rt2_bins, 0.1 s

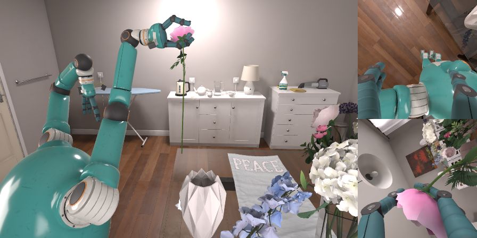R 487 -137 753, 54 -84 6, 35 16 -92, 31, tips 0 -34 146, 12 1 146, -12 27 147. L 222 230 419, 0 0 -100, 0 -100 0, 126, tips 0 75 145, 12 -74 147, -12 -74 147. Camera -60 -740 726, 60 73 -34, 77 -64 -2

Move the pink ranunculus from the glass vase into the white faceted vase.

0 133 125 127 121 132 127 224 128 128 128 128 128 128 128 128 128 128 128 128 128 128 128 0 128 128 128 128 128 128 128 128 128
